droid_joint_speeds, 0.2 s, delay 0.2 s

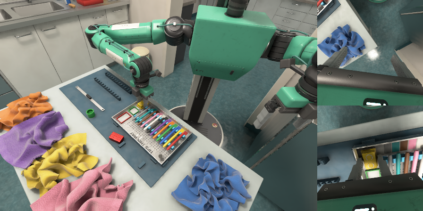R joints 50 79 -55 139 82 -92 88, 365 -339 31, 0 0 -100, 51 86 0, 37. L joints 109 35 -87 102 -72 100 -96, 541 127 251, -1 1 -100, -25 97 1, 110. Torso joints 560. Base. Camera 883 -165 598, -67 -12 -73, -22 97 5

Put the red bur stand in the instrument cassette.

[0.00, 0.00, 0.00, 0.00, 0.00, 0.00, 0.00, 0.71, 0.00, 0.00, 0.00, 0.00, 0.00, 0.00, 0.00, 0.00, 0.000, 0.000, 0.000, 0.00]
